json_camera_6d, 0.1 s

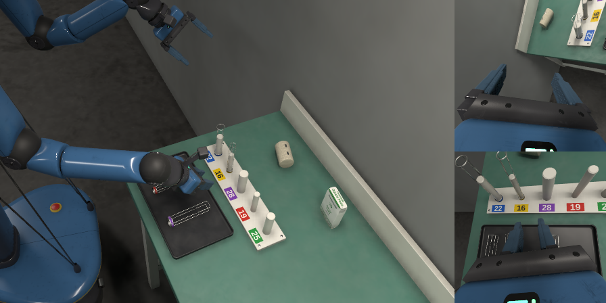R -65 78 1231, 46 17 87, 61 66 -44, 32. L -89 -301 1290, 69 50 52, -67 71 22, 94. Camera 1924, 8 -64 -76
{"right": {"position": [-0.065, 0.078, 1.231], "rotation": [0.651, -0.733, -0.197, 0.607, 0.659, -0.445], "gripper": 0.032}, "left": {"position": [-0.089, -0.301, 1.290], "rotation": [0.258, 0.502, -0.825, -0.673, 0.706, 0.220], "gripper": 0.094}}

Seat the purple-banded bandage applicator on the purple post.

{"right": {"position": [-0.093, 0.105, 1.202], "rotation": [0.799, -0.595, 0.090, 0.561, 0.683, -0.467], "gripper": 0.042}, "left": {"position": [-0.088, -0.301, 1.290], "rotation": [0.258, 0.503, -0.825, -0.673, 0.706, 0.220], "gripper": 0.094}}
